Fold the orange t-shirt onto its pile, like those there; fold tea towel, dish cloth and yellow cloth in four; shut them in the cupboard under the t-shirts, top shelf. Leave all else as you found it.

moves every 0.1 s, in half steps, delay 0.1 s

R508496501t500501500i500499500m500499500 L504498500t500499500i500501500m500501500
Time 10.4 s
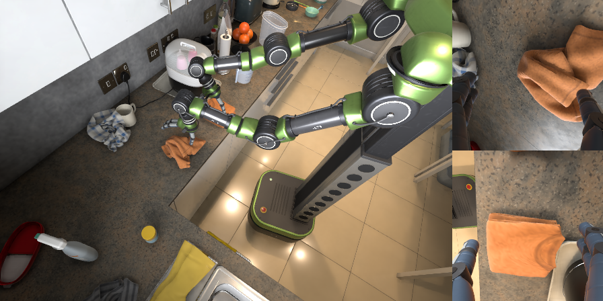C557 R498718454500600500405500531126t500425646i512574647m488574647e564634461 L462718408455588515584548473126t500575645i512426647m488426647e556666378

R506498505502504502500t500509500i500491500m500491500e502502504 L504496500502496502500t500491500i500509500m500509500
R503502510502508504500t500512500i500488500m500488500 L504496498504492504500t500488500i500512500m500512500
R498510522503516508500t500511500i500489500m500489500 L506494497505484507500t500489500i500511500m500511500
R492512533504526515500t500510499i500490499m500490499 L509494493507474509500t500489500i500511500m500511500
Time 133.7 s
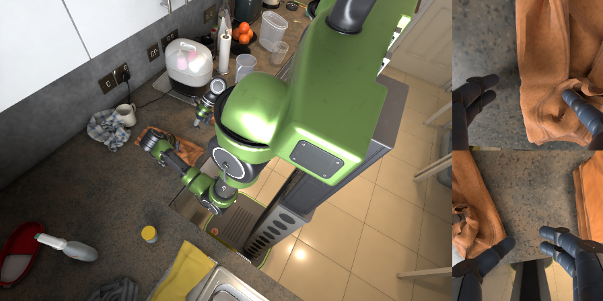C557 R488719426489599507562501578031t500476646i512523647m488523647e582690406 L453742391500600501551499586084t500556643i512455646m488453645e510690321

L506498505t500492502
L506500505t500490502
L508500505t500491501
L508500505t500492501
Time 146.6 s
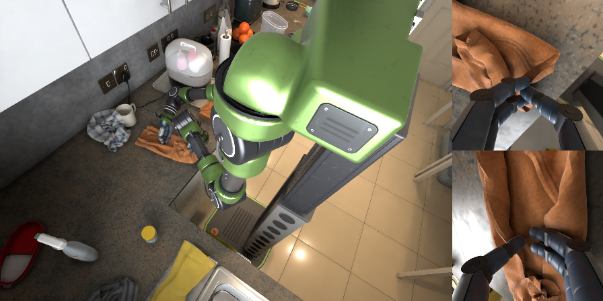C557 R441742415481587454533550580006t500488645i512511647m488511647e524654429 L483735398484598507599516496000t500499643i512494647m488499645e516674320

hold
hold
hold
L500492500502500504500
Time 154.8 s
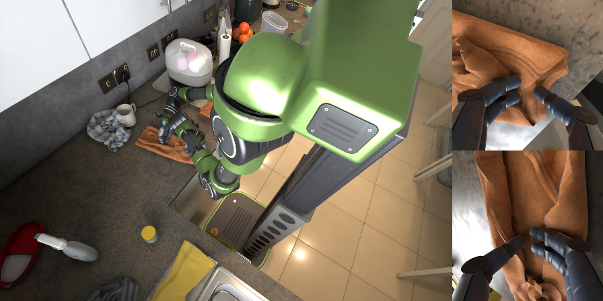C557 R441742415481587454533550580006t500488645i512511647m488511646e524654429 L481743401494600501599506491014t500516646i512484647m488484646e511673329

Lt500495500i500505500m500505500
Lt500495500i500505500m500504500
Lt500495500i500505500m500504501
Lt500495500i500506500m500504501
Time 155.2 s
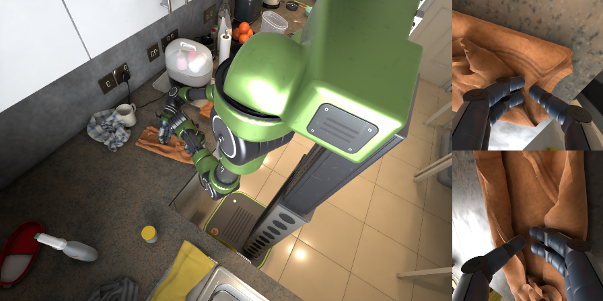C557 R441742415481587454533550580006t500488645i512511647m488511646e524654429 L481743401494600501599506491004t500510646i512488647m488489646e511673329

Lt500494500i500506500m500504501
Rm500501501 Lt500494500i500506500m500505500
Li500507500m500500499
L504506496t500497498i500504498m500503499
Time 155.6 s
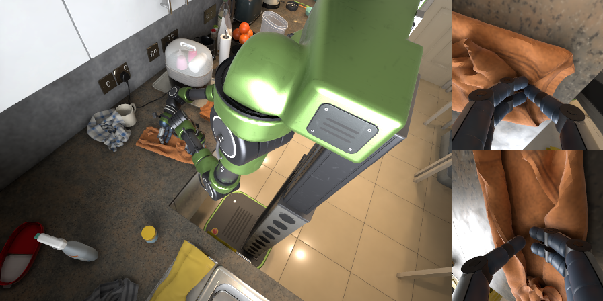C557 R441742415481587454533550580006t500488645i512511647m488511647e524654429 L481743401494600501599506491000t500504646i512492648m488492647e511673329

Lt500486492i500513494m500512495
Lt500477485i500520489m500520491
Lt500473482i500524487m500523488
Lt500476483i500522488m500521489
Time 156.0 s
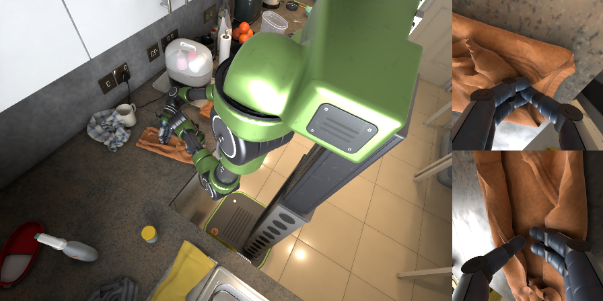C557 R441742415481587454533550580006t500488645i512511647m488511647e524654429 L481743401494600501599506491000t500499643i512495646m488496645e511673329

hold
L502506498
Lt500478485
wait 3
Rm500501500
hold
hold
L500506496
R500498500 L497506494
R498498502 L491506491
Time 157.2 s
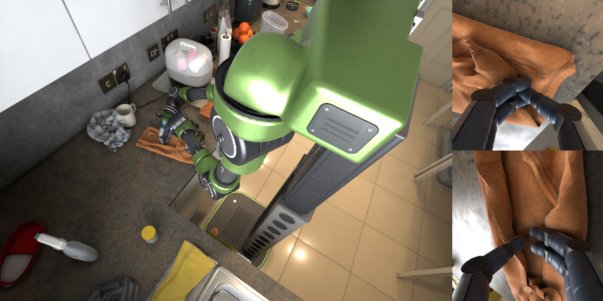C557 R441742415481587454533550580006t500488645i512511647m488511646e524654429 L481743401495600501599505491000t500498643i512496645m488498645e511673329

R494498503 L487506489
R493500505 L483506488
R493500505 L481506486
R494500503 L479508486
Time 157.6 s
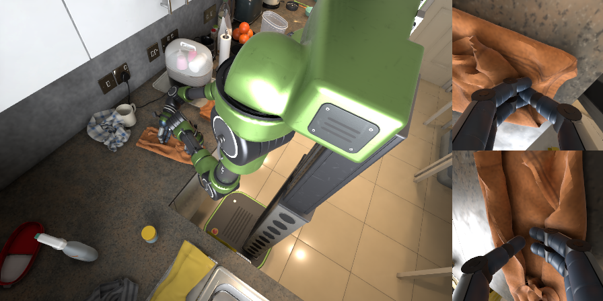C557 R440742416481587454533550580006t500488645i512511647m488511646e521651430 L479743400495600501599505491000t500498643i512497645m488498645e510672329

R494498503 L481508486
R496496502e462458516 L481508488
R498496502m500502501e466458514 L481508488
Re475468511 L483508488
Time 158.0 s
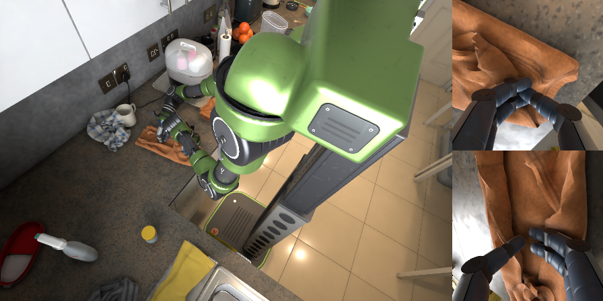C557 R438742417481587454533550580005t500488645i512511646m488510646e515645433 L476743398495600501599505491000t500498643i512497645m488498645e509672329

R500496500502500500500e487482505 L487508491
hold
hold
hold
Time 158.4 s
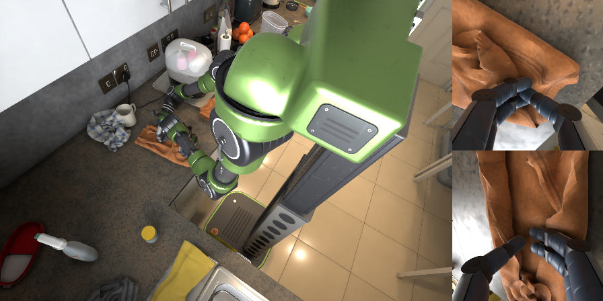C557 R438742417480587455533550580006t500488645i512511647m488511647e511640434 L474743397495600501599505491000t500498643i512497645m488498645e509672329

hold
Ri500499500 L500506496t500479485m500517490
L500504496t500489492i500510494m500509495
Lt500509500i500494500m500493500
L500504496t500522503i500483502m500482502
L500502496t500521503i500480502m500480502
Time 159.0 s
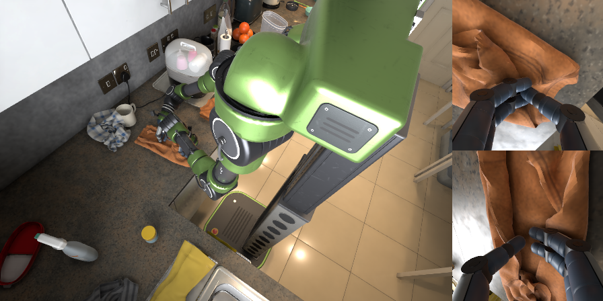C557 R438742417481587455533549580006t500488645i512511647m488511647e511641434 L473743397495600501599505491000t500502642i512496644m488496644e509672329

Ri500501500 Lt500518503i500479503m500479503
Lt500512501i500482502m500483502
Lt500510501i500486501m500487501
Lm500491501
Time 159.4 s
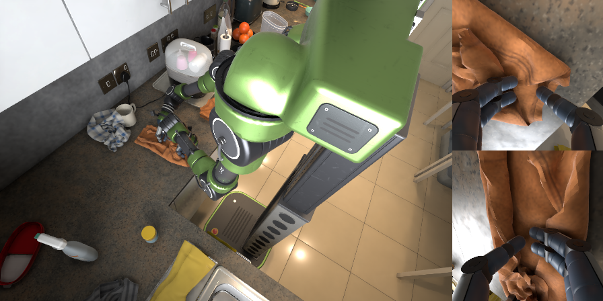C557 R438742417480587455533549580006t500488645i512511647m488511647e511641434 L473743397495600501599505491027t500521645i512477646m488476646e509672329

Lt500503501i500495501m500495501
Rm500500501 Lt500491498i500508499m500508499
Lt500480493i500518496m500518496
R504496498t500491500i500509500m500510500 L502498498500498500500t500473487i500525492m500524492
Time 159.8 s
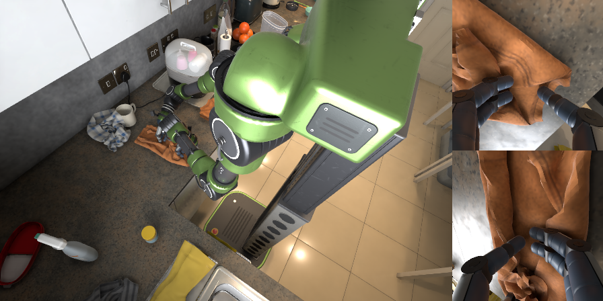C557 R438742417481587455533549580006t500488645i512511647m488511647e511641434 L473743397495600501599505491026t500519644i512476646m488476646e509672329

R504492500t500488500i500514500m500515499 L504486498502496502500t500481491i500518494m500518494
R504490500t500490500i500515500m500516499 L504480500502494502500t500495499i500507499m500507499
Ri500513500m500514500 L504484498502496502500t500504505i500500502m500498503
Lt500507506i500499502m500496503
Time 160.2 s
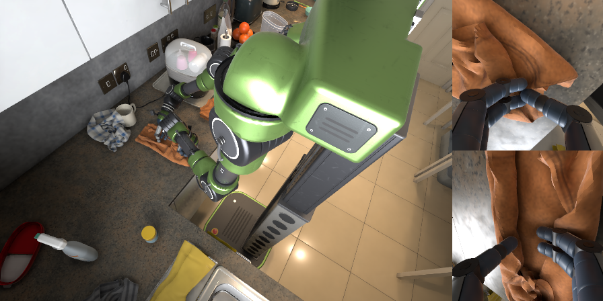C557 R438741417480587455533549580027t500478645i512522646m488522645e509638435 L474741397494600501600506493000t500501637i512491642m488492642e510673328

Rt500501500i500504501m500506501 L502498498t500506505i500498502m500496503
Rt500508498i500495500m500496500 Lt500505503
Rt500517494i500487498m500487498 Lt500517504i500488503m500488503
R506500497498500500500t500522490i500481494m500481495 Li500489502
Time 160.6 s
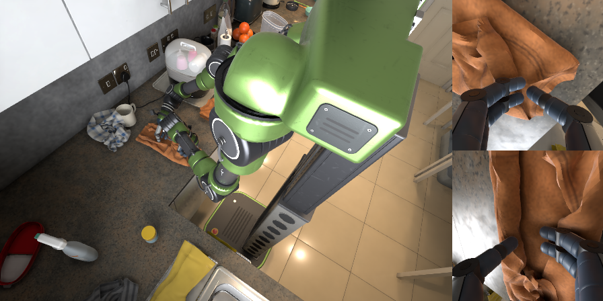C557 R438741417480587455533549581024t500481644i512522646m488523645e508636435 L474741396493600501600507493003t500508643i512488645m488488645e510673327

Rt500515493i500485495m500486496
Rt500485506i500508503m500508503
Lm500499500
hold
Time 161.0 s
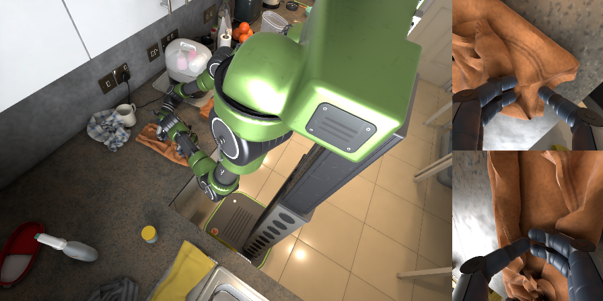C557 R438741417481587454533550580008t500489642i512513644m488514644e509638435 L474741397493600501600507493027t500523646i512478647m488478647e510673327

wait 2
R504498498t500499500i500503501m500503501
hold
Rm500503501
Ri500503501m500504501
R504496498 L502496500
R504490498498498500500i500504501 L500490498502496502500
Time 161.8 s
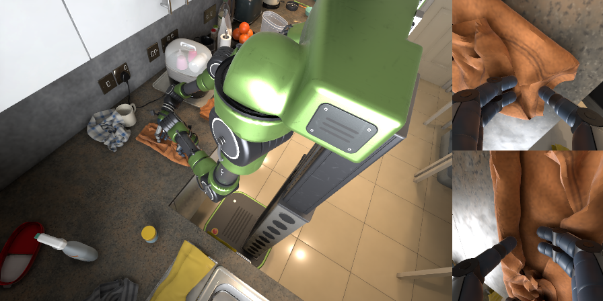C557 R438741417481587454533550580027t500477646i512521646m488521646e509638435 L474741396493600501600507493027t500523646i512478647m488478647e510673327

R504488498m500504501 L500488498
R504490498498498498500
R504494498i500500499m500500499
Ri500498500m500498500
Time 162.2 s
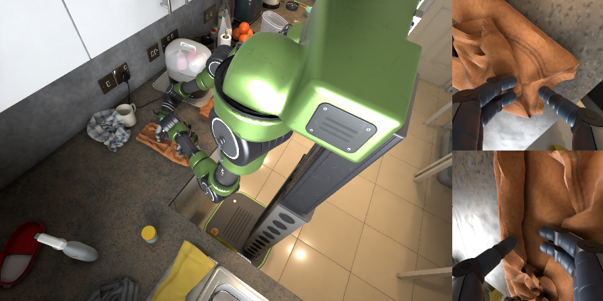C557 R438740417481586453533550580030t500477646i512524647m488524647e508636436 L473739396493600502600508495028t500523646i512478647m488478647e511673326

Ri500498500m500498500
Ri500499500
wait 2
R502490498498498500500 L502488498502496502500t500502500i500498500m500498500
R502480498494496499500 L500474496503488506500
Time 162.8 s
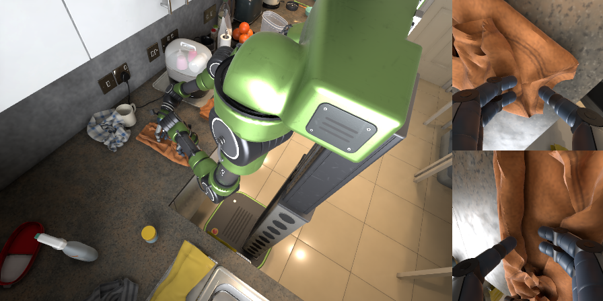C557 R438740417482586453533550580028t500477646i512522647m488522647e509638435 L473739396493600502600508495028t500523646i512478647m488478647e511673326

R502472498492494497500 L499464492505480509500
R501468494492494497500 L497464488507476509500
R501468490494494497500 L494470483507472507500
R497468490494494497500e504506496 L490476479506470503500
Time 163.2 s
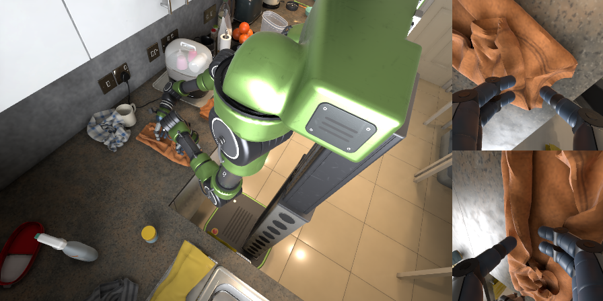C557 R438736417485585449531553579028t500477646i512522647m488522647e511640435 L473734395488599504599512505031t500525646i512476647m488476647e513673322

R497468488494494497500e513518491 L487480474506466499500
R502470486494494497500 L483486470506464497500
R506468485494494497500 L483488468506464497500
R514470485494494497500 L484490466506462497500
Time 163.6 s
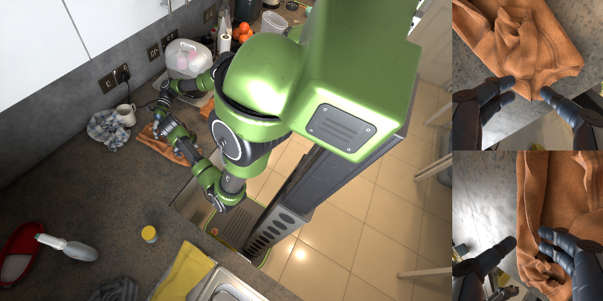C557 R436731415488583446529555578028t500477646i512522647m488522647e513643434 L470731391487599505596511526031t500525646i512476647m488476647e517674318

R522470484494496497500 L484488466504462496500
R532472481494496497500 L481490468504462496500
R530478483 L481488468504462496500
R519486490 L481490468506462497500
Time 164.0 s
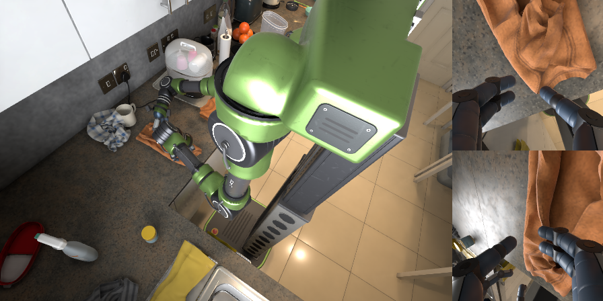C557 R439726413491582443528557577028t500477646i512522647m488522647e521651430 L467729385488599505588508548031t500525646i512476647m488476647e520674314

L485490470506466497500
L488492477504474496500
L494494485502484498500
L497498494
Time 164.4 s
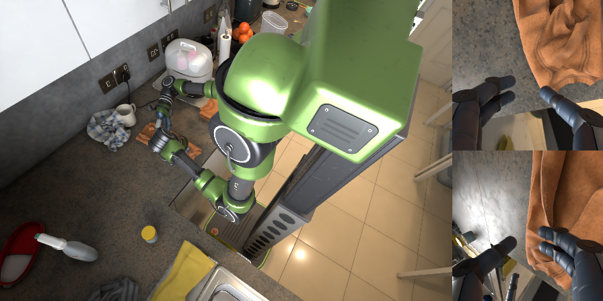C557 R442725411492581442528558577028t500477646i512522647m488522647e525655428 L464727380490599507576503565031t500525646i512476647m488476647e524674311

hold
hold
hold
R512500501504504498500 L502498498500494500500t500498500i500501500m500501500
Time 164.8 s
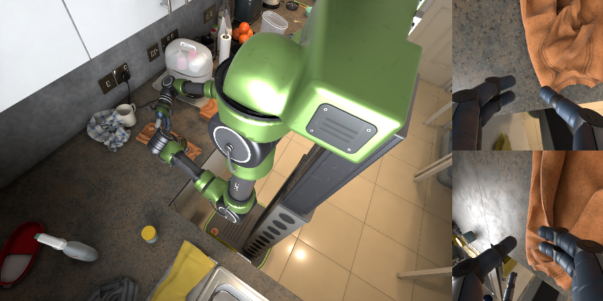C557 R442725411492581442528558577028t500477646i512522647m488522647e525655429 L463727380490599507574503568031t500525646i512476647m488476647e524674311

R522500502508510497500 L502498496500488498500t500495499i500504499m500504499
R538498506515520496500 L505498492500478498500t500499500i500501500m500501500
R551496508519526494500 L507498491502470496500i500501500m500501500
R559496509523530492500 L509500491502464496500
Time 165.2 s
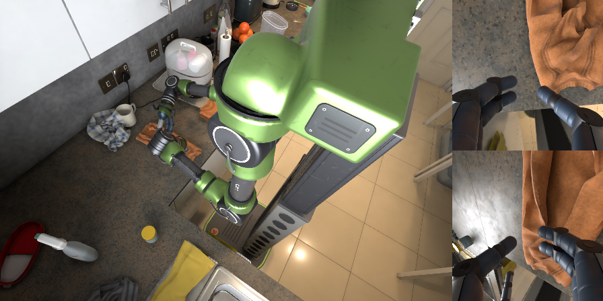C557 R445725413490585448535552578028t500477646i512522647m488522647e532660426 L463727379490599506567502574027t500522645i512478646m488478646e525674310

R561496509523532490500 L507500491502462496500
R559496509523532490500 L505500492500464496500
R559498511523532490500 L505498492500464496500
R557498510523532490500 L505500492500464496500
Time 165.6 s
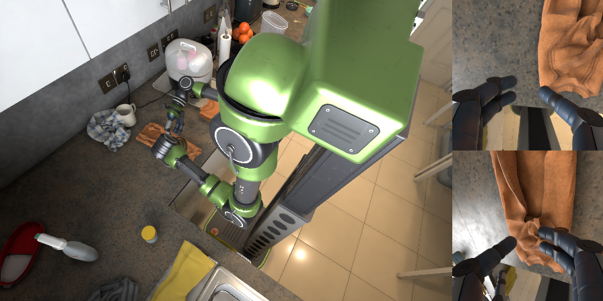C557 R456725415486592463552539576028t500477646i512522647m488522647e551669418 L464727377492600505549500587028t500523646i512478647m488478647e529673307

R559498509523532490500 L505500492502464496500
R560498505523532490500 L507500493502464496500
R560502501521532490500 L509500495500464496500
R561504497517534488500 L508500499498466496500
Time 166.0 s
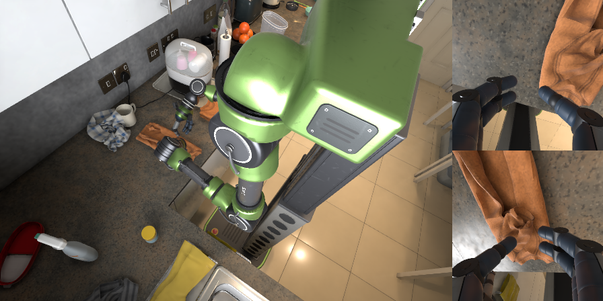C557 R466725417486597479569525568028t500477646i512522647m488522647e566673412 L465727376494600504528498596028t500523646i512478647m488478647e532673305

R561506493515534488500 L508502501498466496500
R562508487514534485500 L510502503498468496500
R562510483514534485500 L510502505498468496500
R562510481512536485500 L511502507498470496500
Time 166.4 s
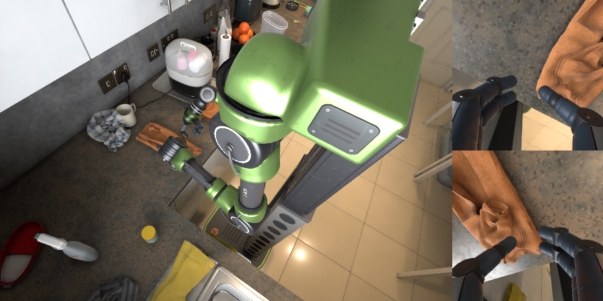C557 R477726415491599491583512554028t500477646i512522647m488522647e579674408 L466728376497600502508499600028t500523646i512478647m488478647e533672303

R562510481512536485500 L511502507498470496500
R552508484509530487500 L510502505498474496500
R540506488507522491500 L508502503498480496500
L504500502
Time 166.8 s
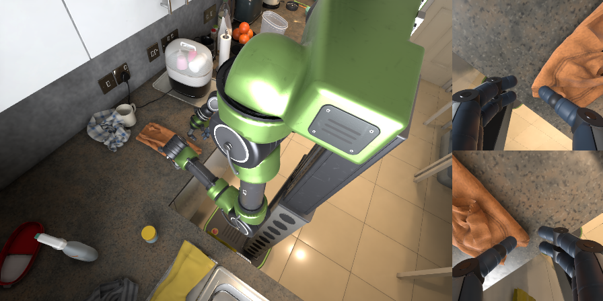C557 R487728413498600499593502536028t500477646i512522647m488522647e589673406 L468728378499600500490500600028t500523646i512478647m488478647e533672301

R510502497
hold
hold
hold
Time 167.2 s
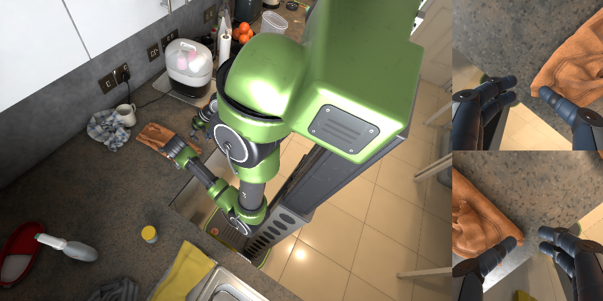C557 R489728412500600500594500533028t500477646i512522647m488522647e591673406 L468728378500600500487500599028t500523646i512478647m488478647e533672301

R501502494498504500500 L506504501502496500500
R499508490496508502500 L510508503504490498500
R500514482494516503500 L515516508506482497500
R498522478493520505500 L519522512507474495500
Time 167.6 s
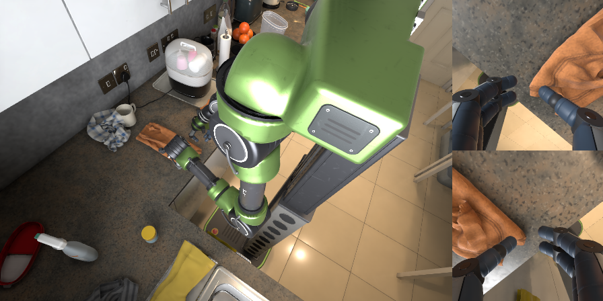C557 R489729411499600498595501530028t500477646i512522647m488522647e591673406 L469729379501600501484499599028t500523646i512478647m488478647e533672301

R499528476491522505500 L521530512507472495500
R499534476492522503500 L521534512509474495500
R500536478492520503500 L519536512509476495500
R500538480494516503500 L517538510507480495500
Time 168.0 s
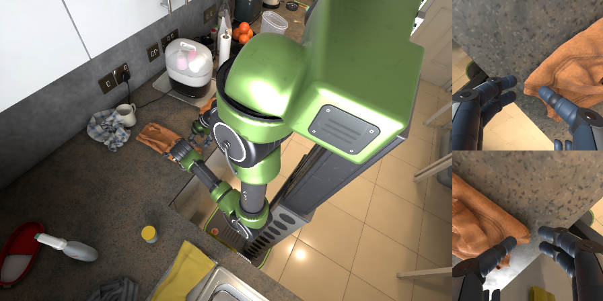C557 R488735407497600494598504517028t500477646i512522647m488522647e593673406 L472735381504600506468495595028t500523646i512478647m488478647e534671298

R499536488496510504500 L511538507504486496500
R501534494 L506534503
R500526498 L502526500
R502518498 L502518498
